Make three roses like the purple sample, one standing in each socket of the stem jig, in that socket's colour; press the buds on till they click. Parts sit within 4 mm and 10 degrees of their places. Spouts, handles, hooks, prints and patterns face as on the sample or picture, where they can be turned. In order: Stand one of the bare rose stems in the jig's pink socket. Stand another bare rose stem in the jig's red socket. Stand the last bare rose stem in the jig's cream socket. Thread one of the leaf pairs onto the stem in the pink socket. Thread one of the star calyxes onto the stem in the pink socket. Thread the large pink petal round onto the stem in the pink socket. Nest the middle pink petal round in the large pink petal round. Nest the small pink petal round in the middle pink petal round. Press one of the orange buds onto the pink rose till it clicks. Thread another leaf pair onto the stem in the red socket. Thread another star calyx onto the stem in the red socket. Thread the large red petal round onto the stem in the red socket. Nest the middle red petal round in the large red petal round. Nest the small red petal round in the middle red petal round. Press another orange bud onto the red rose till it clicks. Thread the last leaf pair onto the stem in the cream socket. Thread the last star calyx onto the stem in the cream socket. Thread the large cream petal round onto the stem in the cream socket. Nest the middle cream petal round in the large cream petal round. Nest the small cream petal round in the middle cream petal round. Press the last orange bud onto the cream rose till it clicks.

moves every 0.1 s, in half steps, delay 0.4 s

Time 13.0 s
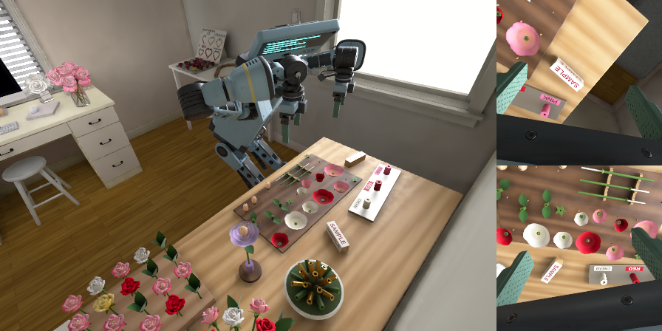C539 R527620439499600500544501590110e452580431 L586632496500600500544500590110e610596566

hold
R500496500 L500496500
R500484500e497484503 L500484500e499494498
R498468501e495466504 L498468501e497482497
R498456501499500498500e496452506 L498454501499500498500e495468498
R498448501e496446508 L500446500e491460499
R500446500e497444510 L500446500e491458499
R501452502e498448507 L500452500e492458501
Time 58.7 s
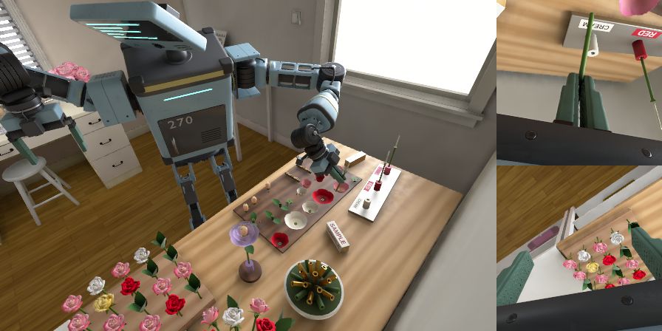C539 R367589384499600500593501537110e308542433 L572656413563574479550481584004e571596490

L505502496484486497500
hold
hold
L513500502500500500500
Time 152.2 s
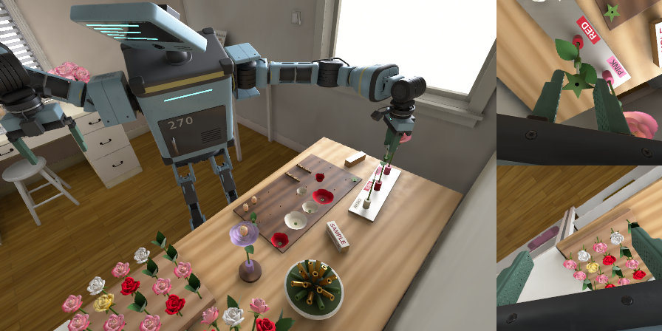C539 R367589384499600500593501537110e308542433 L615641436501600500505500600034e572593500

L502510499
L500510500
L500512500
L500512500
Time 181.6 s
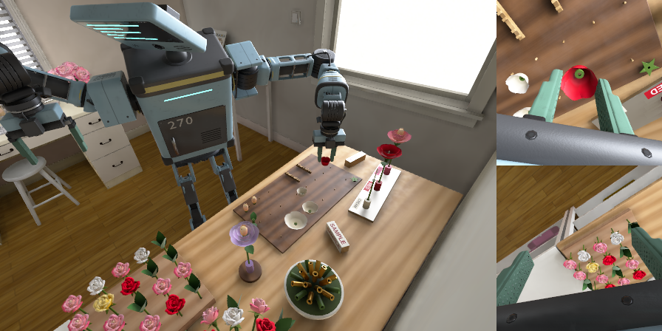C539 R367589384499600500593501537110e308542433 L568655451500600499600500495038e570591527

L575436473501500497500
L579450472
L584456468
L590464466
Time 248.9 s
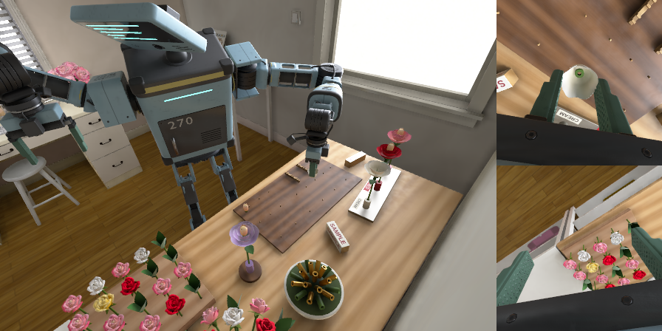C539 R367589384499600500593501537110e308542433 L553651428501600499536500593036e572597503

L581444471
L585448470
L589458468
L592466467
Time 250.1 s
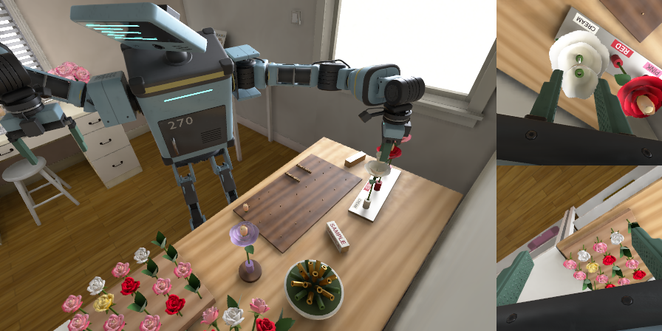C539 R367589384499600500593501537110e308542433 L599632413500600500536500593036e569590482

L500502500
L498504501
L494508502
L494510502
L496508501e501496504
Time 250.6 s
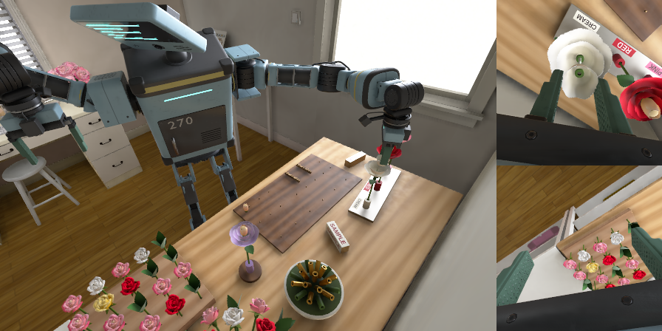C539 R367589384499600500593501537110e308542433 L599633412501600500536500593036e569590482

L496508501
L498508501
L498512501
L499510498
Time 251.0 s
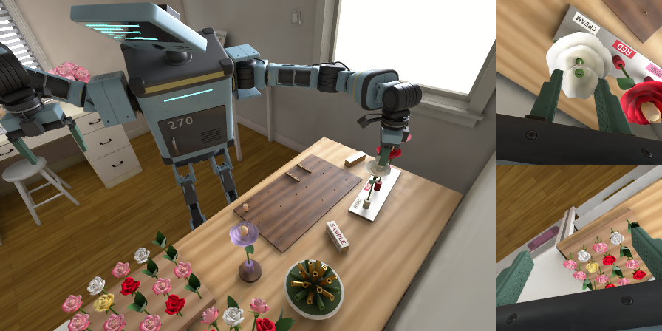C539 R367589384499600500593501537110e308542433 L598635413501600500536500593036e569591483

L500510500
L500510500
L500510500
L500510500
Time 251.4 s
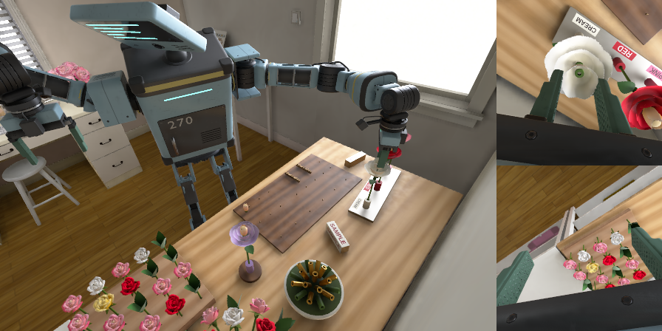C539 R367589384499600501593501537110e308542433 L597637413501600500536500593036e569591484

L500506500
hold
hold
L500500500500500500510
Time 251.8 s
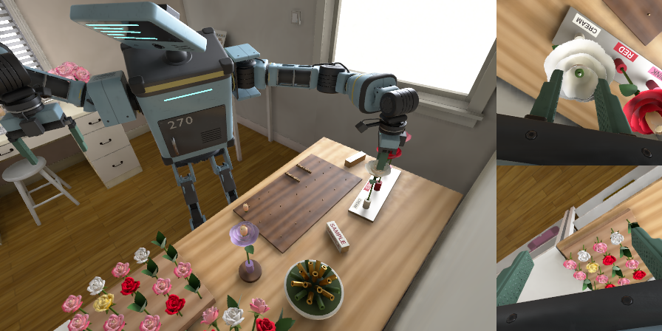C539 R367589384499600500593501537110e308542433 L597639413501600500536500593036e569592484

hold
hold
hold
hold
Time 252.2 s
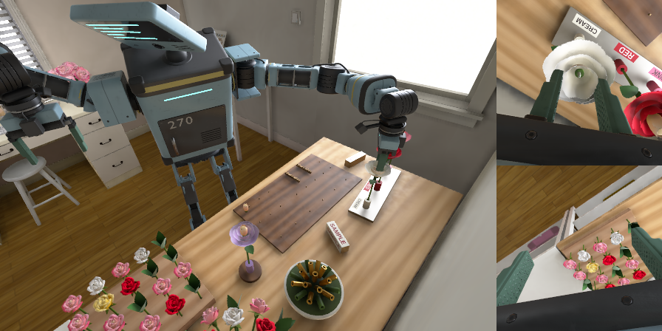C539 R367589384499600500593501537110e308542433 L597640413501600500536500593042e569592484

hold
L494480500500502500500
L483462500500506500500
L449466501500510500500
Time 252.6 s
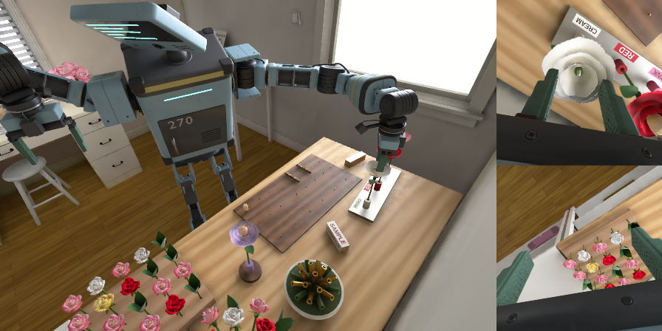C539 R367589384499600500593501537110e308542433 L597640413501600500536500593046e569592484

L414484503501514502500
L397502503501514502500
L391516505500514500484e504504518
L389526506500514500500
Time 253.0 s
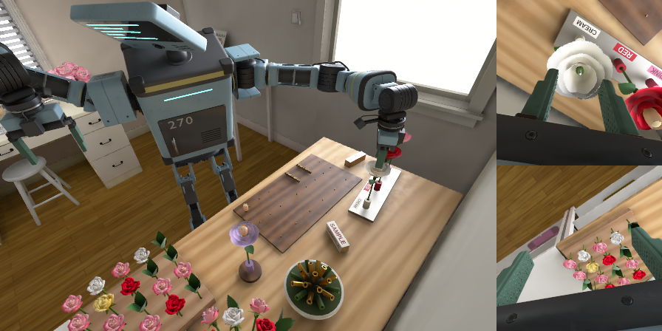C539 R367589384499600500593501537110e308542433 L589634413501600500541500591046e570591486

L391528503501512502500
L391534503501512502500
L393536502501512502500
L395536504501512502500
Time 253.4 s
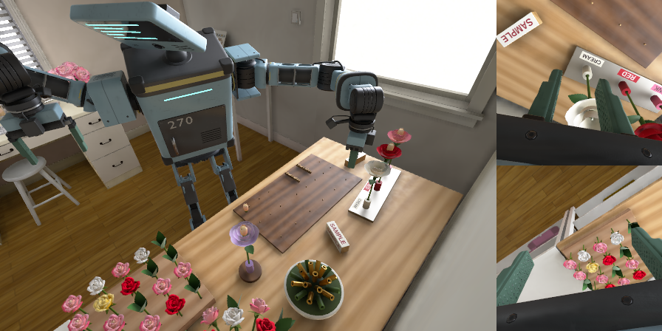C539 R367589384499600500593501537110e308542433 L569637413501600500549500587030e571592490

L395538504500512500500e492514471
L395540504500512500500e489514464
L395538504501510502500
L397542503501510502500
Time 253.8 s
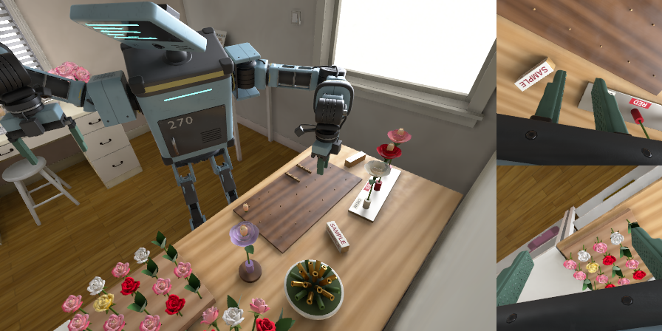C539 R367589384499600501593501537110e308542433 L546644414501600500557500582030e570596486

L399544502500512500500
L397546503500512500500
L399546502500512500500
L400548504501512502500e459532445
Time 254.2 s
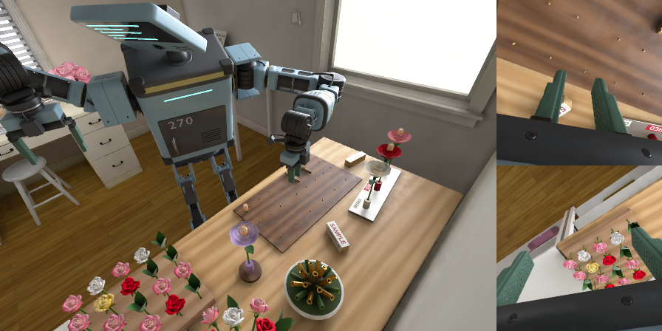C539 R367589384499600500593501537110e308542433 L523653415501600500563499577030e566601477

L401550503499512503500e454532444
L407552501498514501500
L417556504500514500500
L445550501500510500500
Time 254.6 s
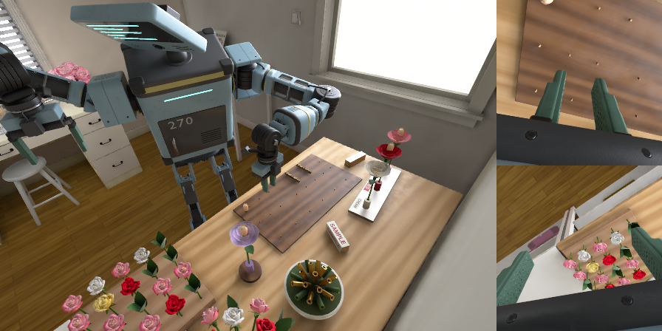C539 R367589384499600500593501537110e308542433 L498665415501600500571499570030e558608465

L473544501500506500500
L490524501
L498508501
hold
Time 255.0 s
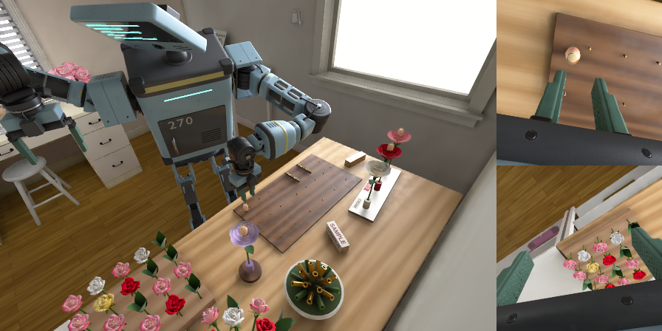C539 R367589384499600500593501537110e308542433 L483675415501600500577499564030e548616455

hold
L502506499
L502516499
L502524499
L499526498
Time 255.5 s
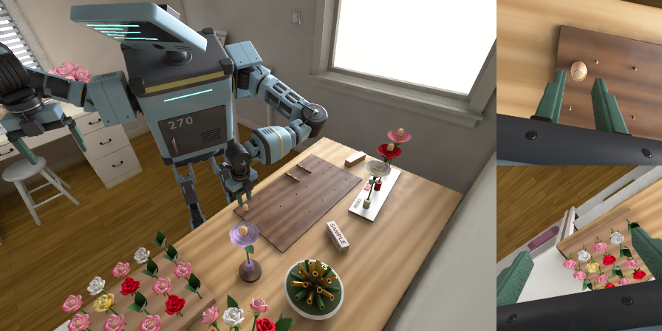C539 R367589384499600500593501537110e308542433 L482678415501600500577499563030e547618455

L499522498
L500516500
hold
L500502500
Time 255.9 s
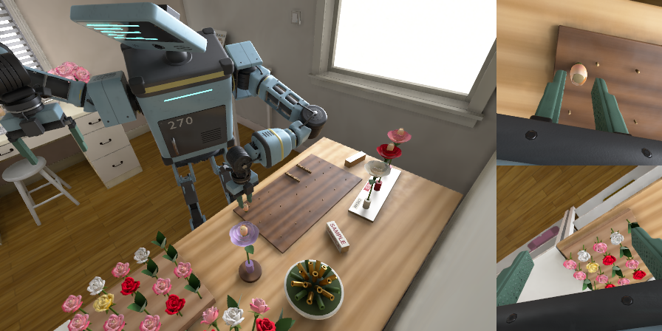C539 R367589384499600500593501537110e308542433 L482683415501600500577499563030e547620455

L500500500501500502470
hold
hold
hold
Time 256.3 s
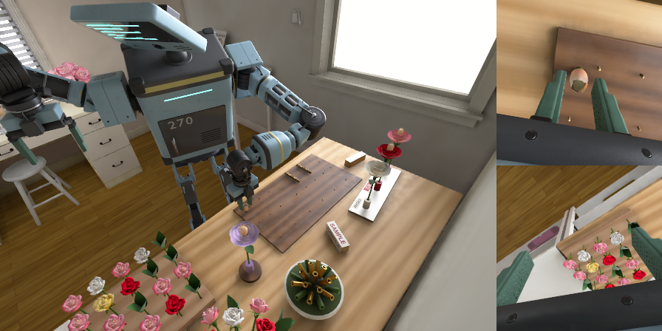C539 R367589384499600500593501537110e308542433 L482685415501600500577499563030e546622456

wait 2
L500480500
L506458500e509474497
L527442499e524460506
L552436498
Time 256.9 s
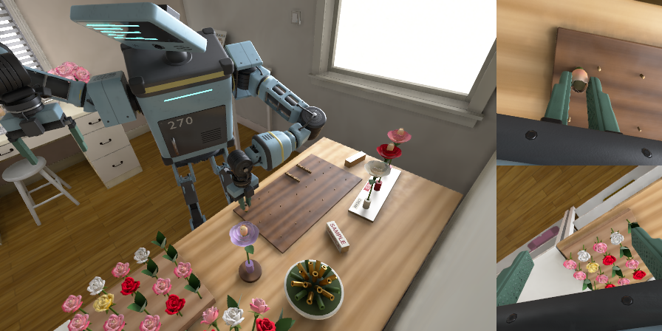C539 R367589384499600500593501537110e308542433 L482685415500600500578500563018e547622456

L573434497500500500500
L584436498
L590440497
L592444497
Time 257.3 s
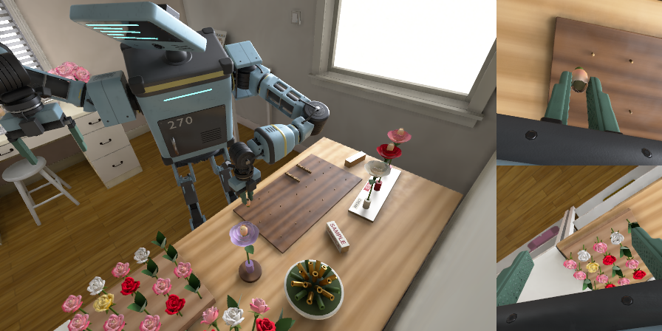C539 R367589384499600501593501537110e308542433 L490672415500600500577500563018e551614458

L592448497
L595450498e533460550
L597450497e528460547
L597450497
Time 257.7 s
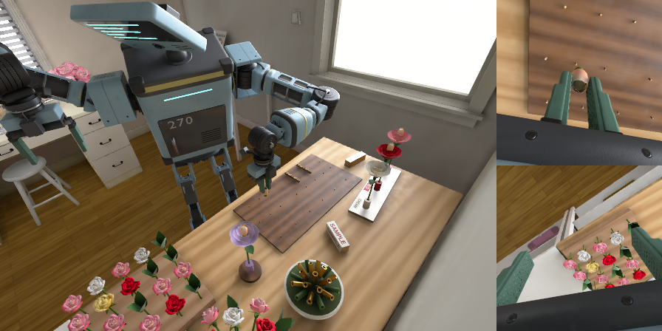C539 R367589384499600501593501537110e308542433 L507660415500600500577500563018e561605469

L596452495
L597456497
L599456497
L599458497
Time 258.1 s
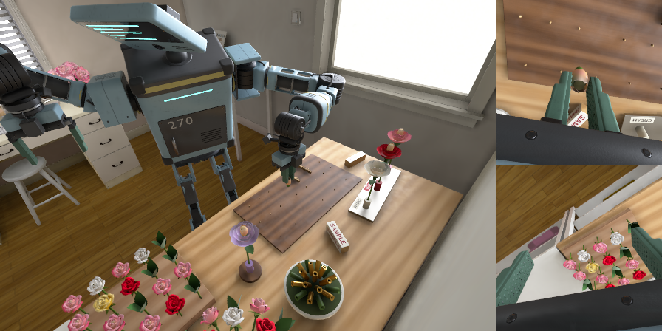C539 R367589384499600500593501537110e308542433 L531648414500600500577500563018e568598480

L599460497499500498500
L600460496
L600462496e502478506
L602464495e500478500
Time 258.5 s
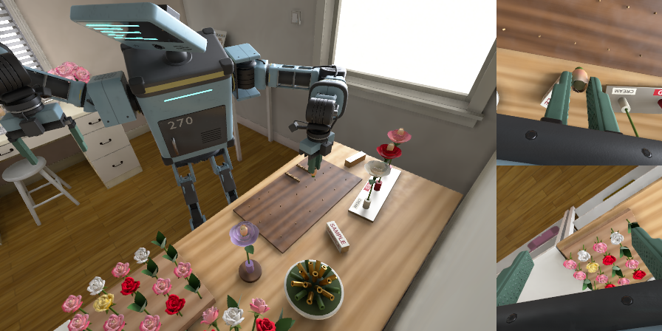C539 R367589384499600500593501537110e308542433 L552638414500600500577500563018e570593487

L603468497e499482490
L603474497
L600486496
L592498495
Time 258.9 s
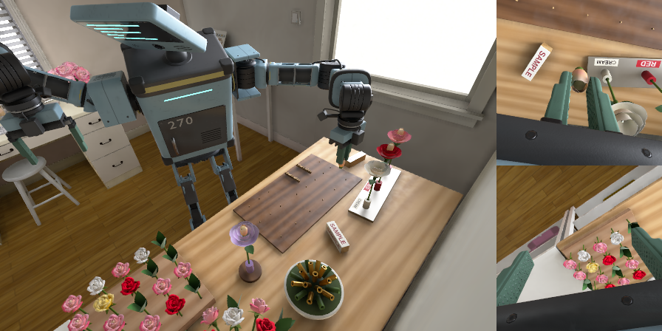C539 R367589384499600500593501537110e308542433 L572631413500600500577500563018e571589488

L563518497
L529530498
L510524499
hold
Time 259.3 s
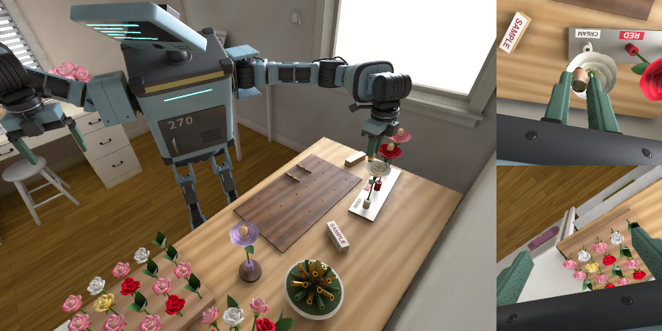C539 R367589384499600500593501537110e308542433 L594627413500600500577500563018e569587484

hold
hold
hold
L500502500
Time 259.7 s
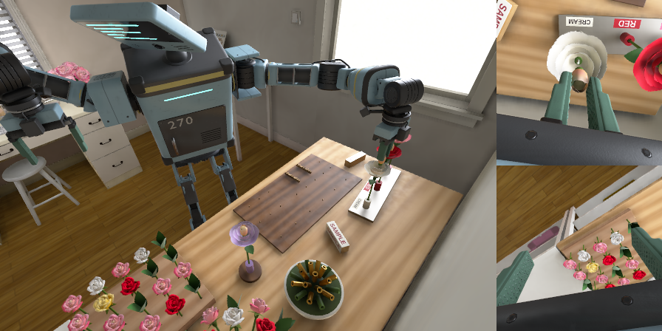C539 R367589384499600500593501537110e308542433 L598631412500600500577500563018e569589483

L498506501
L498510501
L498510501
L498510501
L498510501
L498512501
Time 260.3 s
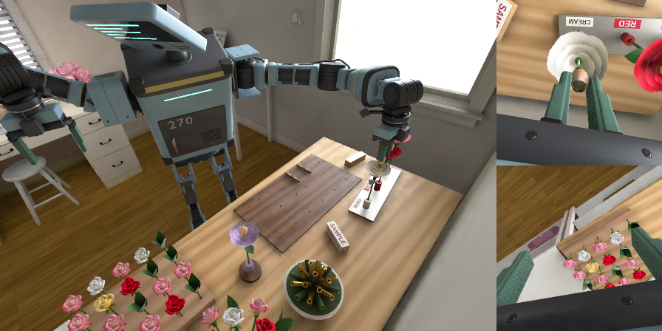C539 R367589384499600500593501537110e308542433 L597632412500600500577500563018e569589483

L500512500
L501512502
L500510500
L500510500
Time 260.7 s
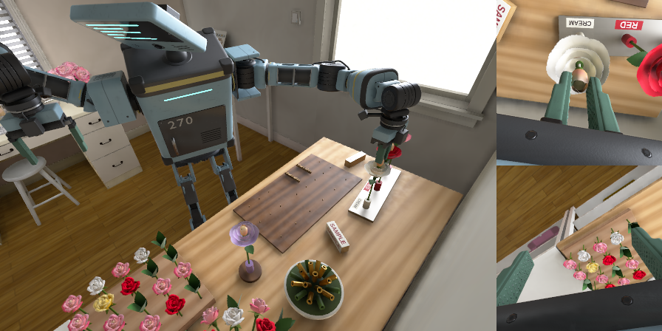C539 R367589384499600500593501537110e308542433 L597635413500600500577500563018e569590484

hold
hold
hold
L500504500
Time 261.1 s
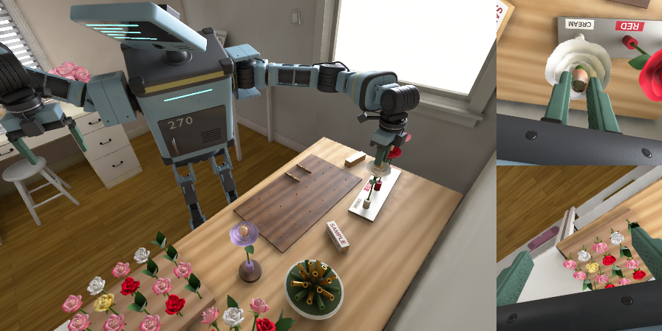C539 R367589384499600500593501537110e308542433 L597637413500600500577500563018e569591484

L500508500
L500512500
L500514500
hold
L502516499
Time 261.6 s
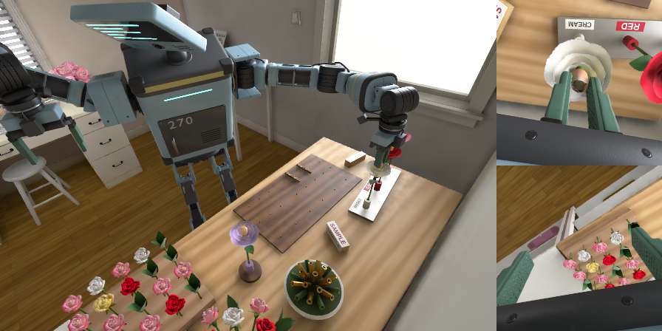C539 R367589385499600500593501537110e308542433 L597638413501600500577500563018e569591484

hold
hold
L501520502
L501526502
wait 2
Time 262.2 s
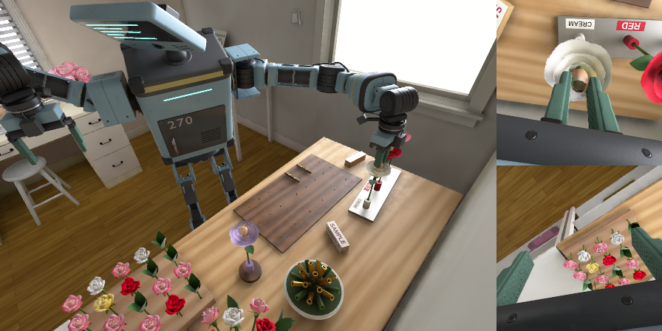C539 R366589385499600500593501537110e308542433 L597638413501600500577500563018e569592484

hold
L503530501
L503536501
L503540501
L503544501
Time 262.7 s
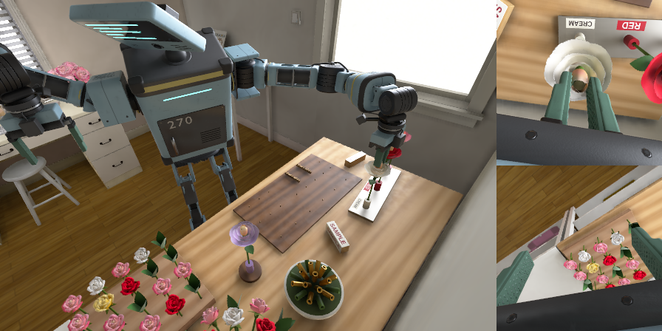C539 R366589385499600500593501537110e308542433 L597638413501600499577500563018e569592484

hold
L503544503
hold
hold
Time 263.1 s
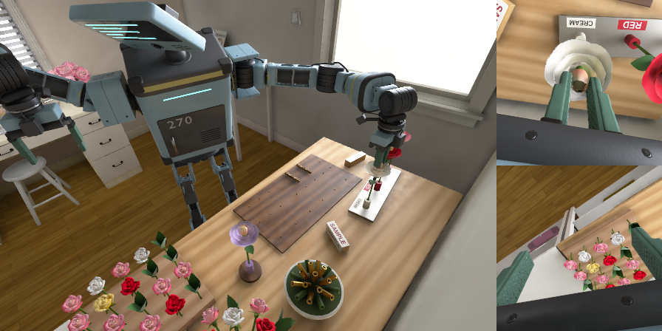C539 R366589385499600500593500537110e308542433 L597638412501600498577500563018e569592484

L503548503
L503550503
L504552505
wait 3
L506552504
hold
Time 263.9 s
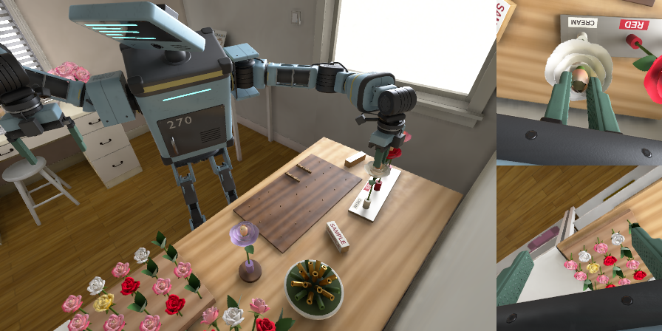C539 R366590385499600500593500537110e308542432 L596638412501600497577501563019e569592484

L506554504
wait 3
L505546507
L505540507e501504502
L506534504
L506526504
L504520505
